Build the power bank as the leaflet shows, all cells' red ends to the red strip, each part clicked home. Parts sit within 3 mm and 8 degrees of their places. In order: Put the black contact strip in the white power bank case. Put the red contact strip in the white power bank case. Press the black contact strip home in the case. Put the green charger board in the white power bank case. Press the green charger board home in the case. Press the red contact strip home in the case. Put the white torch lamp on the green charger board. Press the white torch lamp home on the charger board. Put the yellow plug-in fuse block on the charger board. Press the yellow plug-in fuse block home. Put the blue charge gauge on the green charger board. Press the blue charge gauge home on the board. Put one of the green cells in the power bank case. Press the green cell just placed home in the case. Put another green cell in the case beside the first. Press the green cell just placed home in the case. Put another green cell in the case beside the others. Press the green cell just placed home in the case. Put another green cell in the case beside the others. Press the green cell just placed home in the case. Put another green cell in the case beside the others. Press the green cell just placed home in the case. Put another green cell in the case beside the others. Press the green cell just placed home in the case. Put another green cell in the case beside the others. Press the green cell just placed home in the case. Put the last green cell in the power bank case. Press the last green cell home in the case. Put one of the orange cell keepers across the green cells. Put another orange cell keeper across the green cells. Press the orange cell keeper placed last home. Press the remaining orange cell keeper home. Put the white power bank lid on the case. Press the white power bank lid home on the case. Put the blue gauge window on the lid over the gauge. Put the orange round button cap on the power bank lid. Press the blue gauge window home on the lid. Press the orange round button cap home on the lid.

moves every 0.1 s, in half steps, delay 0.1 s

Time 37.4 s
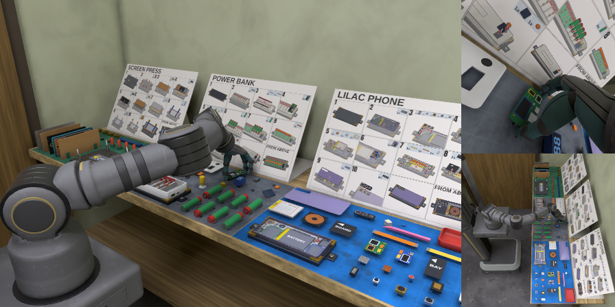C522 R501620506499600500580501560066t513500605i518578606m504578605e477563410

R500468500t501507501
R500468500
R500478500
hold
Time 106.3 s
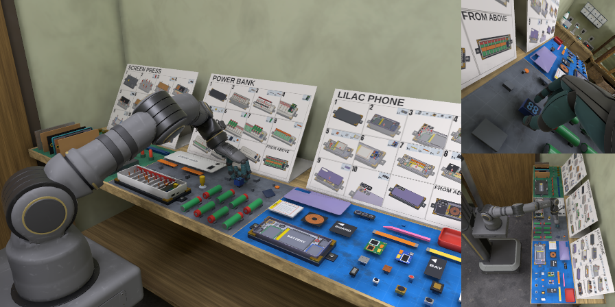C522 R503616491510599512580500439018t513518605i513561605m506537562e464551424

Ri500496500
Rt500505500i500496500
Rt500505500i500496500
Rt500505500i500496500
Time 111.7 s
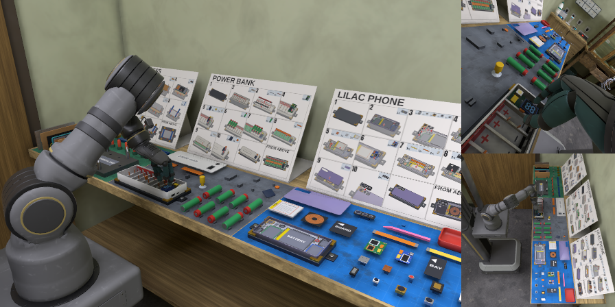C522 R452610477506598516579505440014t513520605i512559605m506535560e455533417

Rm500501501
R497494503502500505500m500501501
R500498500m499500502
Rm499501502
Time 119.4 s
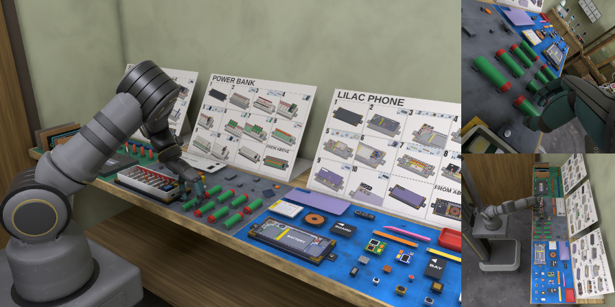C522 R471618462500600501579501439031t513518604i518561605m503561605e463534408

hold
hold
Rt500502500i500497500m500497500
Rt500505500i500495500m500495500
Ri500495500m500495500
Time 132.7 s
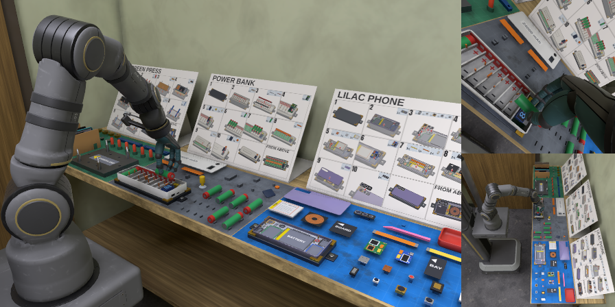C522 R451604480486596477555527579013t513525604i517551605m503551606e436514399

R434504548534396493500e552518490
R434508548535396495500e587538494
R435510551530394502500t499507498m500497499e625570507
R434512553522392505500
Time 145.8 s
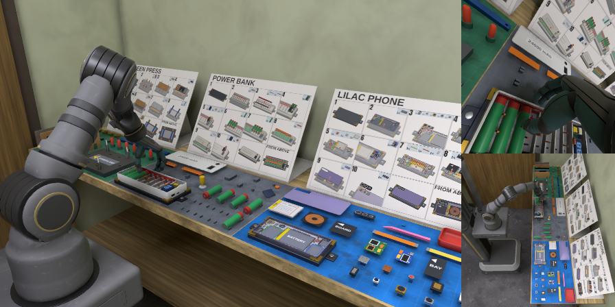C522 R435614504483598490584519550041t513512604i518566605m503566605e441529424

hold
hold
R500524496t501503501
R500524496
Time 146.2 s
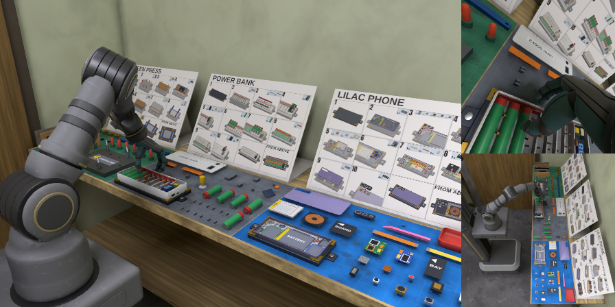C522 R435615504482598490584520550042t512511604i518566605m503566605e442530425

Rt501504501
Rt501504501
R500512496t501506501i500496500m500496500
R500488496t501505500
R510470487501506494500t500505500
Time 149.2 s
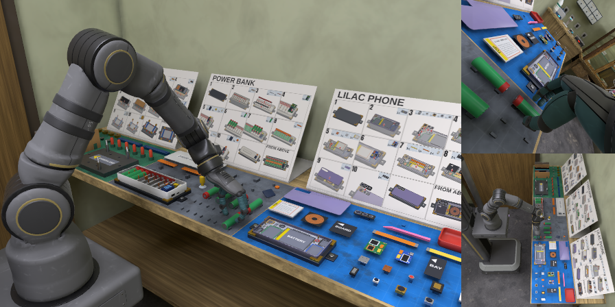C522 R499617441500600500579500439030t513518604i518561605m503561605e447519402

hold
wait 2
Rt500502500i500498500m500497500
Rt500504500i500496500m500495500
Ri500496500
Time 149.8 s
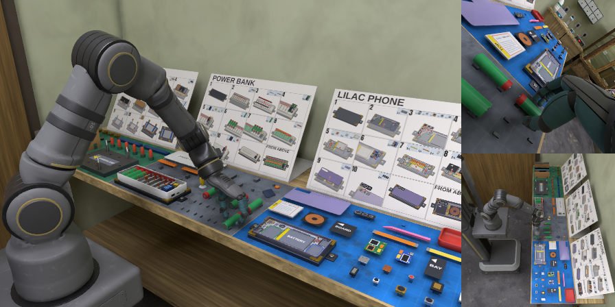C522 R499619441500600500579500439030t513518604i518560605m503560605e448520403

Rt500504500i500496500m500495500
Rt500503500i500496500m500495500
Rt500503500i500496500m500495500
Rt500503500i500496500m500495500
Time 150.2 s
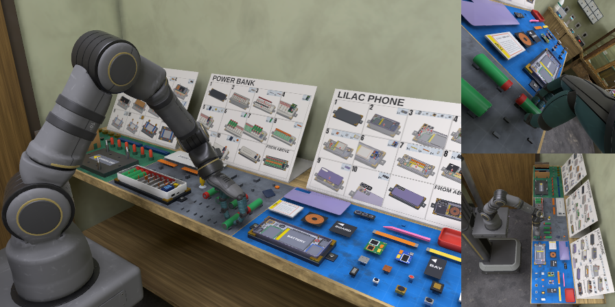C522 R499619441500600500579500439019t513523604i518555605m503554605e448520403

Rt500504500i500496500m501500500
Ri500497500m500501499
Rt500501500i500499500m500497499
Rt500505499i500496499m500495499
Rt500505498i500495498
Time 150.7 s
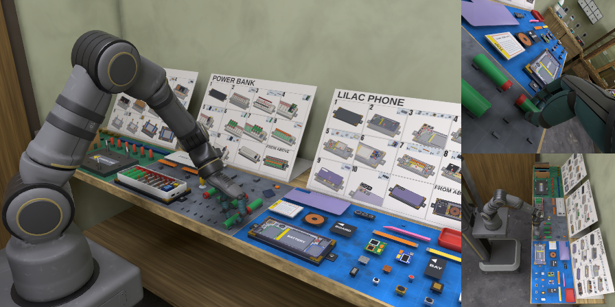C522 R499619441500600500579500439014t513525605i518552606m503552606e448520403

R500500500t500506498i500494498m500495498
R500492500
R500480500m500495499
R500464500i500496499
R500454500t501507498
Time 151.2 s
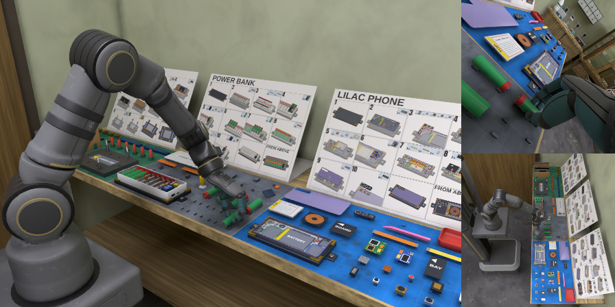C522 R499617441500600500579500439013t513525604i518551605m503551606e447520403

R500462500
hold
R502492501
hold
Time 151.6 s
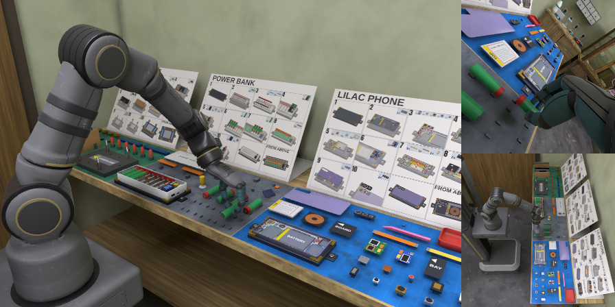C522 R499611441500600500579500439013t514525604i518551605m503550606e444518401

hold
hold
R483474515
R463452530500498500500
R430450557
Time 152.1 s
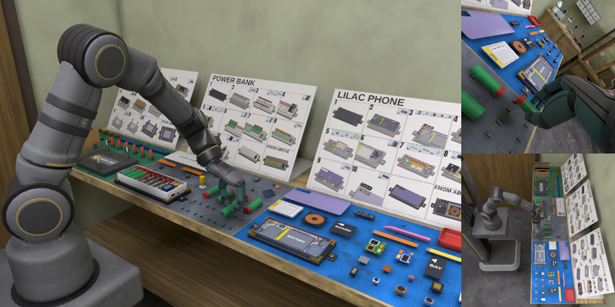C522 R497609442500600500579500439013t514525604i518551605m503550606e444517401

R404468577502498501500
R386486595502496501500
R380496599e500518546
R379500601500496500500e507526555
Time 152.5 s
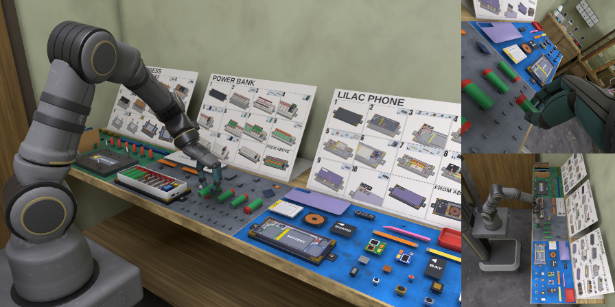C522 R482604455500600500581500441013t514525604i518551605m503550606e439516403

R379500601
R379502601500496500500
R377504600
R380508599
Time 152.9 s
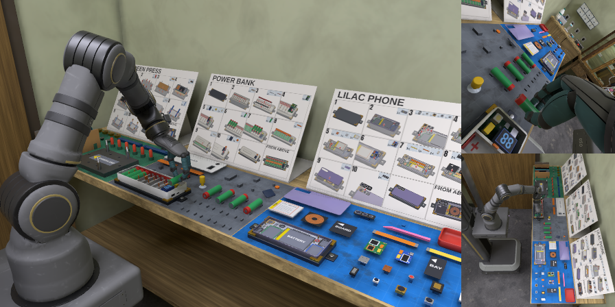C522 R461604473501600500582499442013t514525604i518551605m503550606e440521414

R383512596502496501500
R394518585t499507499
R408520574e470560570
R431520555
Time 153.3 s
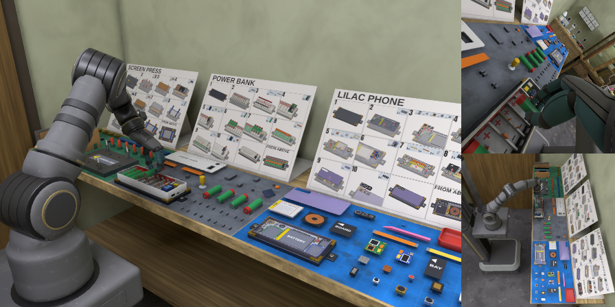C522 R441606488501600500583500444013t513525604i518551605m503550606e435530428

R453520539
R474522521
R489522511
R497516503
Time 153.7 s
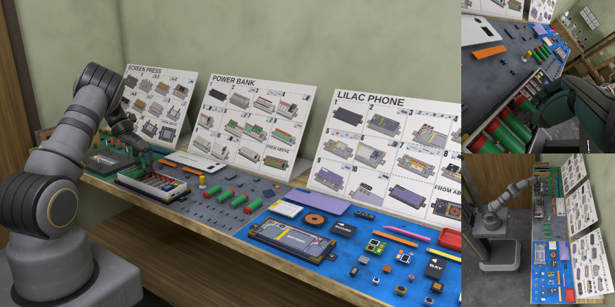C522 R433610495501600500583500444013t513525605i518551605m503550606e432538436

hold
R503502499
hold
R503500499500498500500
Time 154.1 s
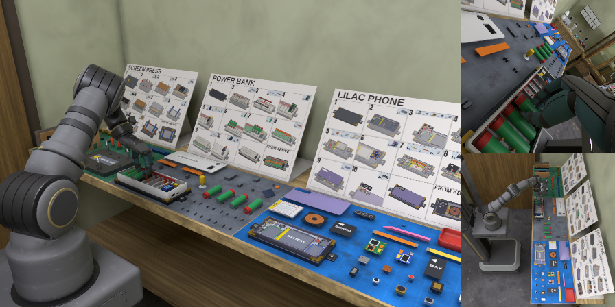C522 R433612495500600501583500444013t513525605i518551605m503550606e431539437

hold
hold
hold
R502496501t500503499i500498499m500498499
Rt500501500i500500501m500499500
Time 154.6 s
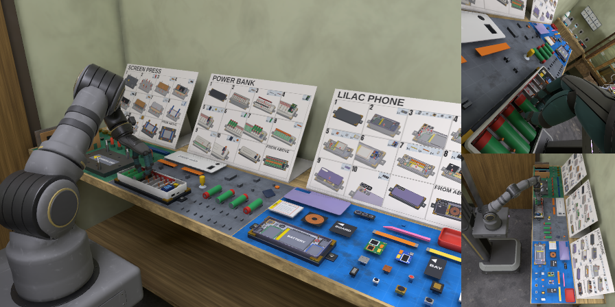C522 R433612495501600501583500445013t513525605i518551605m503550606e431539437

R502494501t500499500i500501500m500501500
R503494499499496502500t500498500i500502500m500502500
R507488503502472505500t500498500i500502500m500503500
R515484506504442510500t500494500i500506500m500508500
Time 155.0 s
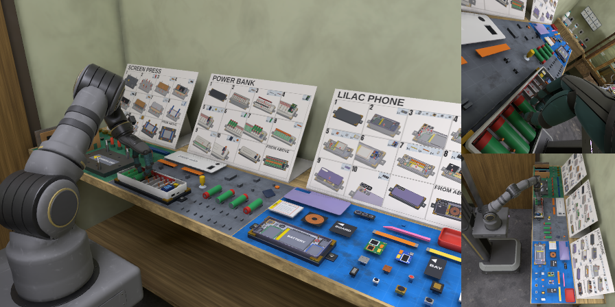C522 R433611495500600500584500445015t513524605i518552605m503551606e431539436

R521486511505412515500t500490500i500511500m500512499e532446444
R524492515503392519500t500491500i500511500m500512499e541446435
R525498517500382520500e546454433
R525502517498382519500m501503500e546466437
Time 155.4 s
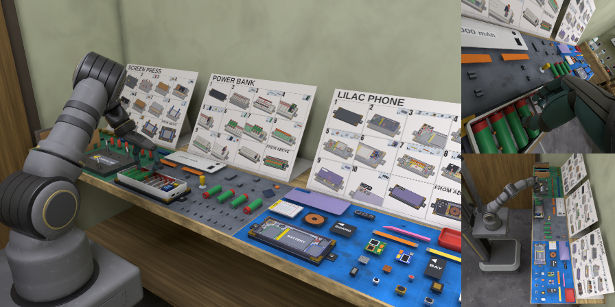C522 R436610497492600501598508484034t513515605i518562606m503563605e436531429

R522510514497400516500e543482455
R517516511497426512500e535496474
R510520507497458507500
R506522502
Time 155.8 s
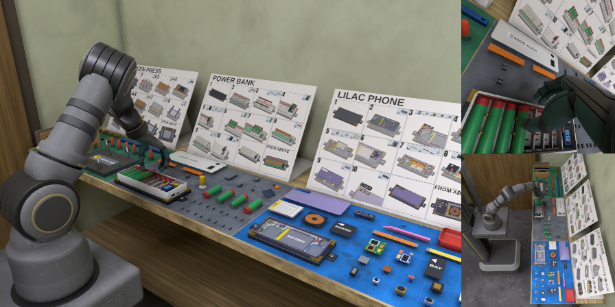C522 R439611500484598492589518543040t513513605i518565606m504566605e443527421

R502522501500494500500
R501524498
R501528498
R501530498
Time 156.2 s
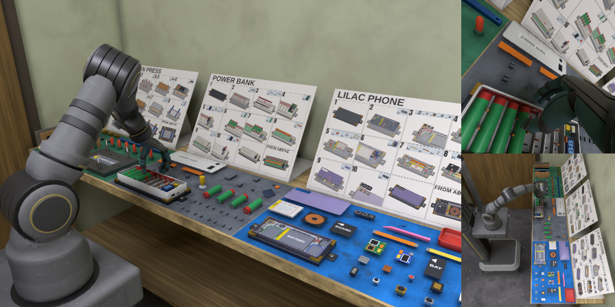C522 R439614500484598490584519550040t513513605i518565606m504566605e444528421

R501526498500502500500
Rt500503500
hold
Rt501504500
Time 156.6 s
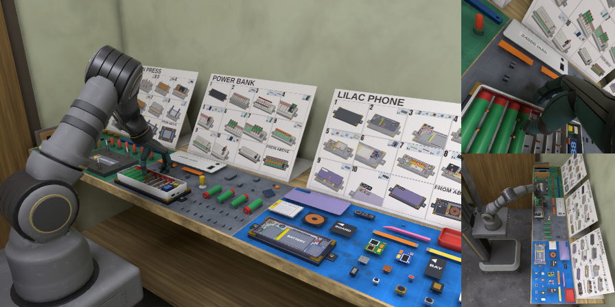C522 R440614501482598490584520550043t512510604i518565606m504566605e445529421

Rt501505500
hold
R498510495t501506501i500496500m500495500
R500486496
R508462492502506494500
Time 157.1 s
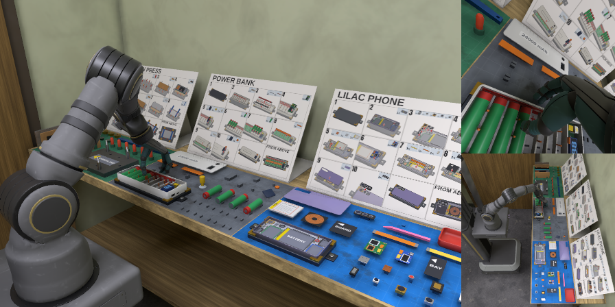C522 R439615500482598490584521550041t512511604i518564606m504565605e445529421

R523440488503516493500t500505500
R550440474503538493500t500508499i499495499m500497499
R589462455505568489500t500501500i499500500m499500500e497480477
R621484440504592486500i500501500
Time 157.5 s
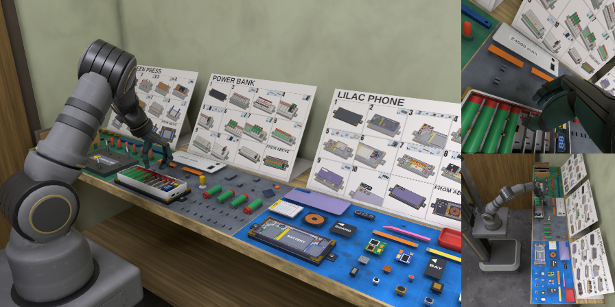C522 R442607499484598492588518543030t513518605i518560605m504560605e443525418

R639496433501606483500t500498500
R642504432499608482500m500501500
R637510434497606481500
R622516443496594483500
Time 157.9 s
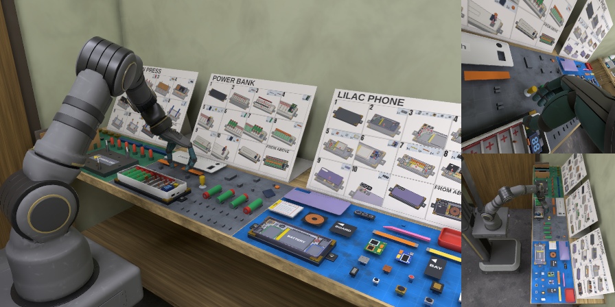C522 R464605489490600501599510489031t513518604i518561605m503561605e444525416

R601518452495578487500e534542527
R571516467495554491500
R539510480495530496500
hold
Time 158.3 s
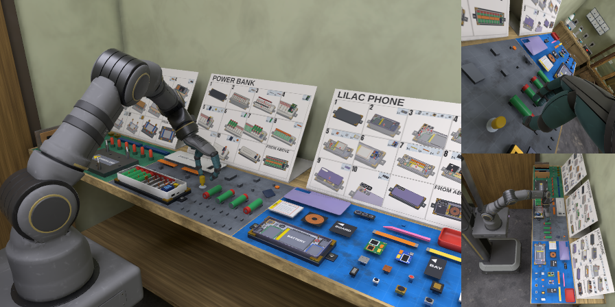C522 R482608480499600501583502444031t513518604i518561605m503561605e449531420

hold
hold
R503516499
R503532499500498500500
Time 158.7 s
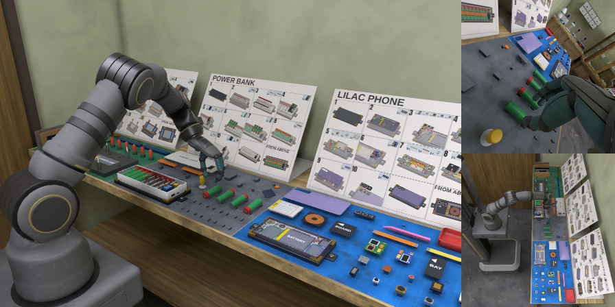C522 R484609479500600500579500439031t513518604i518561605m503561605e450532421

R503542499
R500544500
R500538500
R500532500
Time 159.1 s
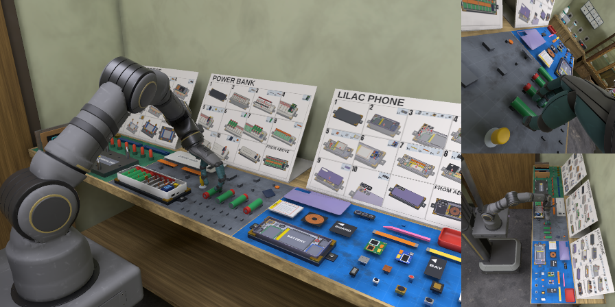C522 R484615479500600500580500440031t513518604i518561605m503561605e451534423

R501518498
hold
hold
hold
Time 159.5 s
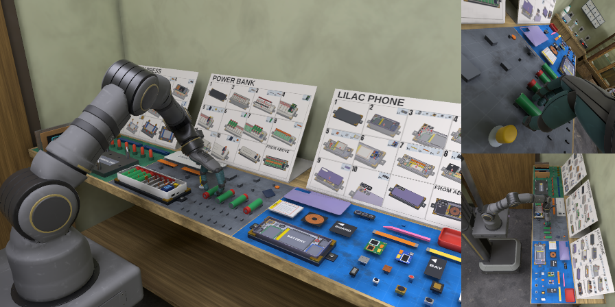C522 R484619479500600500580500440031t513518604i518561605m503561605e451535424

R502500501t500503500i500497500m500497500
Rt500505500i500495500m500495500
Ri500495500m500495500
Rt500504500i500494500m500495500
Rt500504500i500494500m500495500
Rt500504500i500494500m500495500
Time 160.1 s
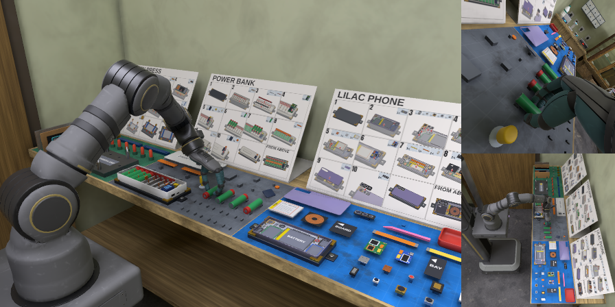C522 R484619479500600500580500440020t513522604i518555605m503556605e451536424

Rt500504500m500495500
Rt499500500i500498500m500499500
Rt500504499i500496498m500499499
Rt500507498i499494498m500498499
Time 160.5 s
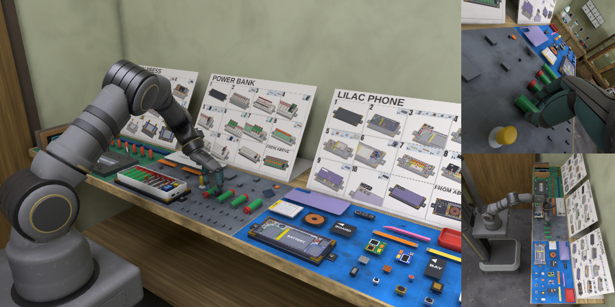C522 R484619479500600500580500440015t513524605i518552606m503552606e451535424

hold
R500494500t500507498i499494498m500497499
R500484500i500493498
R500472500
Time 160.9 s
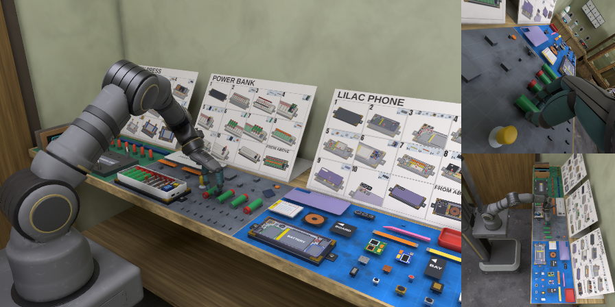C522 R484618479500600500580500440013t513526604i517551606m503552605e451535424

R501460498t501507498
R501454498
R501452498
R501466498
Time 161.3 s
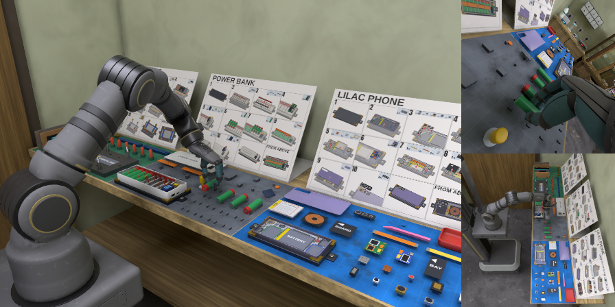C522 R484612479500600500580500440013t513525604i518551605m503552605e450533422

hold
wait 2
R502498501
hold
hold
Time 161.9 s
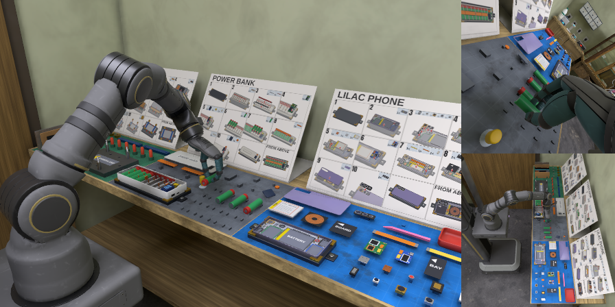C522 R484609479500600500580500440013t513525604i518551605m503552605e449531421

R481494505500464500500
R461488510501426503500e482456455
R446482514500398504500e475442437
R442484514501390509500e475444431
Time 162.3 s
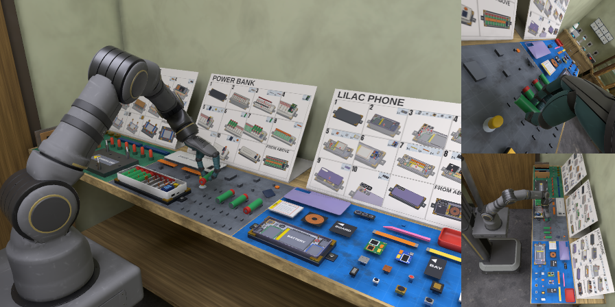C522 R481608480499600500592501461013t513525604i518551605m503552605e448528419

R443486517498390514500
R445488516495390522500
R447490517490392528500
R448492519486394533500e531500463
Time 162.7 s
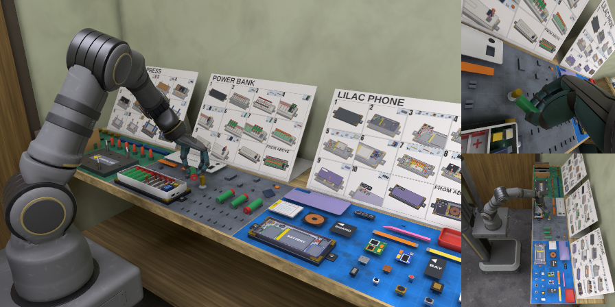C522 R471606483491599495597510524013t513525604i518551605m503552605e444520408

R446496520484394528500e545514476
R445496522486392518500e551522482
R442498519498390504500e540516478
R441498516513390495500e531510468
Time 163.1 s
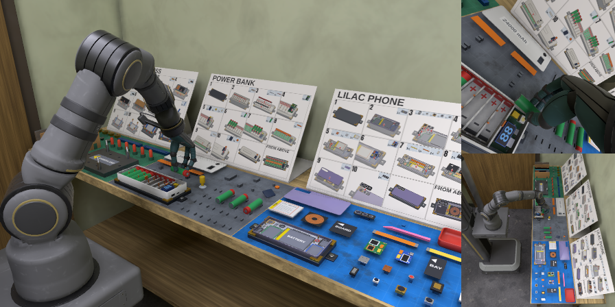C522 R461605486485597478562526574013t513525604i518551605m503552605e449521403

R441502512526392489500e533508458
R441504510534394491500e551522452
R441506510535394495500e580554456
R443508513528392501500e607594467
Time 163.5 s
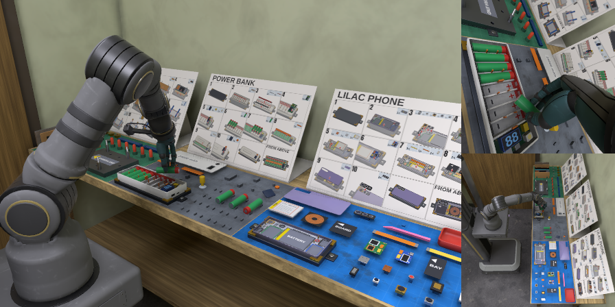C522 R451606488502599489506511599013t513525604i518551605m503552605e455523397

R444510515521390502500e614628492
R445514516512392503500e599642518
R451518514506402502500e569628538
R459520511502420501500e539602547
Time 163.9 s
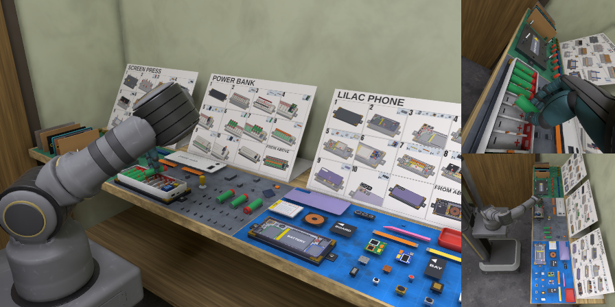C522 R442607491504600502446500584013t513525604i518551605m503552605e473541394

R472524505500446500500
R486524503500472500500
R496518500
hold
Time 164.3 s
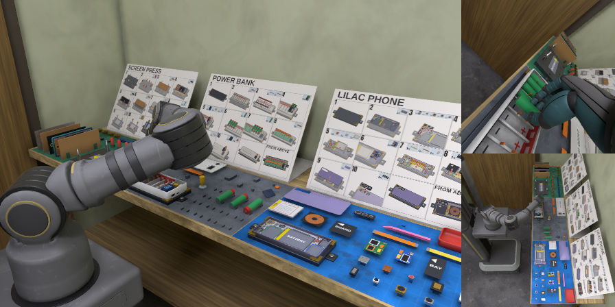C522 R437611492503600504424500565013t513525604i518551605m503552605e478554401

hold
hold
R500498500t502505499i500496499
Rt501502500i500499500m500499500
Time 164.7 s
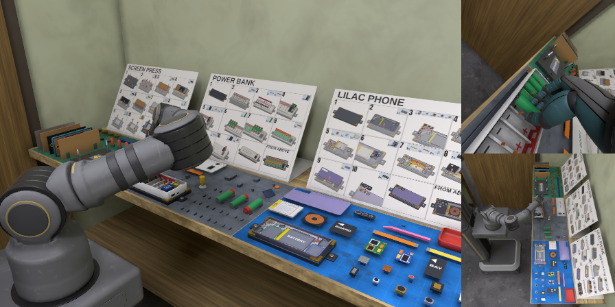C522 R437612492503600504423500564013t513525604i518551605m503552605e478555401

R500496500t500499500i500501500m500501500
R500494500500504500500t499499500i500501500m500502500
R504488506497528497500t499497500i500505500m500505500
R505484513492558494500t500491500i500510500m500510500
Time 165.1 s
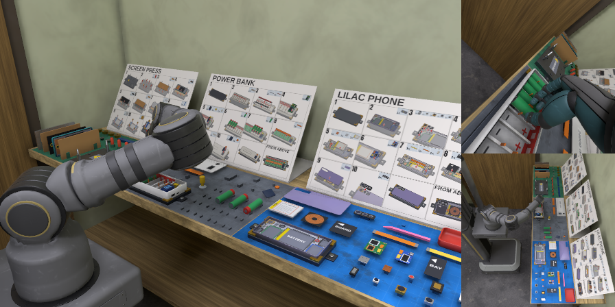C522 R437611492503600503424500565015t513524604i518552606m503553605e478555401

R508486523485590494500t500488500i500513500m500512500
R511492526482610497500t500492500e407372530
R514496530481620498500e390384545
R515498530482620501500e391414552
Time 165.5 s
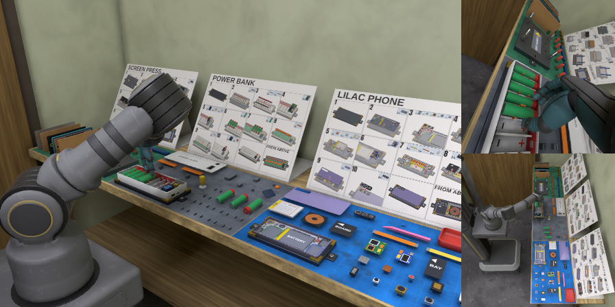C522 R438610495505600492466510593038t513514605i518565606m503565605e469539403

R512504527486602503500
R511512520490578502500
R506518511495546502500
R505522504497522501500
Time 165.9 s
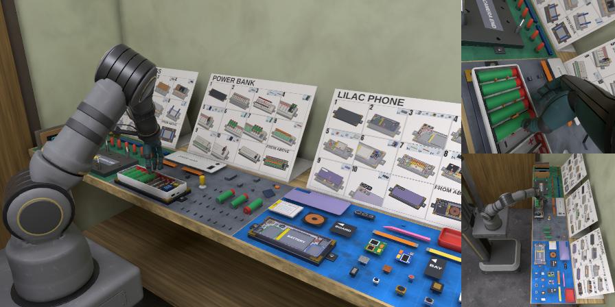C522 R440611499496598482520518596039t513513605i518565606m503565605e453527411

R502522501
R501524498
R501528498
R501530498500500500500
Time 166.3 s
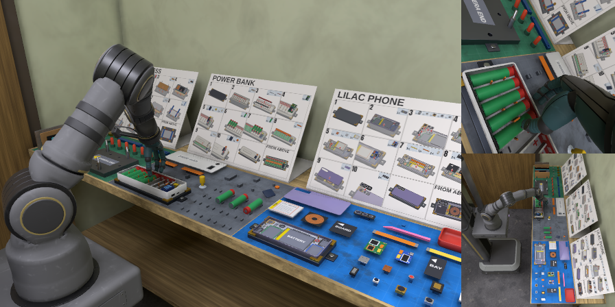C522 R440614500495598482526519595041t512512604i518565606m503565605e452528414

hold
hold
Rt502503501
Rt502504501
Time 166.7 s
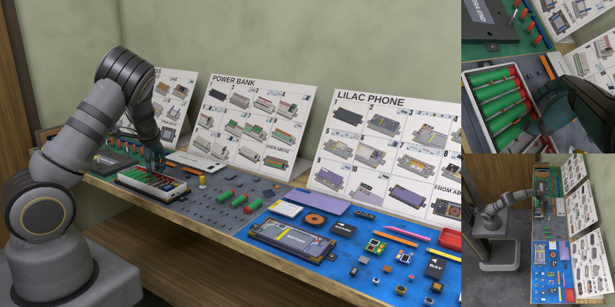C522 R440614500494598481526520594042t511511604i518565606m503565605e452529415

hold
Rt503505501
R502514494t502506500i500496500m501496500
R502492494
R505468493505498498500t501505500
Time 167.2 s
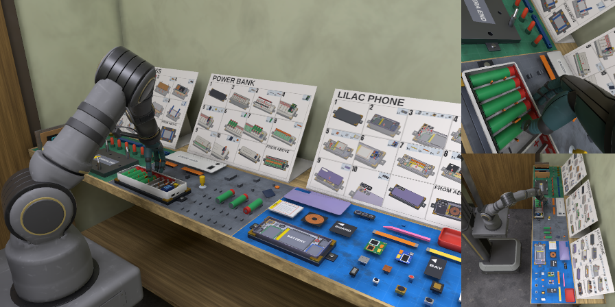C522 R440614500494598480526521594039t512512604i518564606m503563605e452529415

R509444495505494498500t501505500
R529440484505480498500t501509499i499493499m500496499e520486452
R562456466507458499500t501519496i499486497m500493498
R596478447509438499500t500499500i500501500m500501500
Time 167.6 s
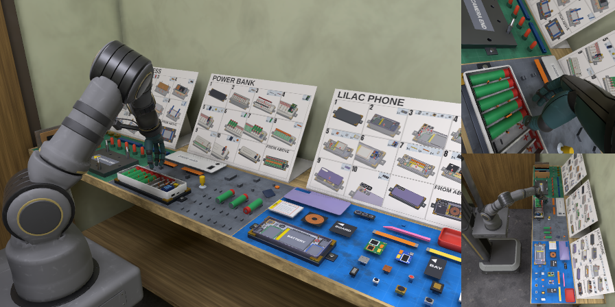C522 R442607498497598482521518596026t513520604i518558605m504559605e452526410

R619490435513426501500t499494501
R628494433514420502500e616598395
R631496432514418504500
R634498431513416505500
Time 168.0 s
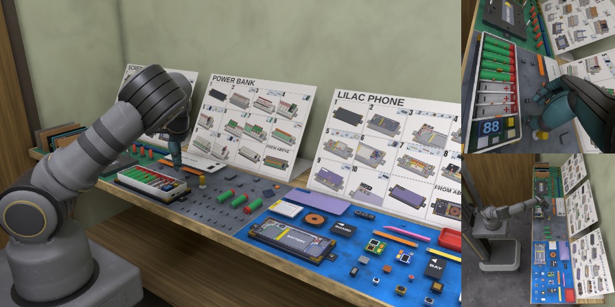C522 R461605488502599489479511597030t513519604i518561605m504561605e468534395

R634500431513416505500
R626510434510420507500
R613526439510426507500
R588544452507442505500
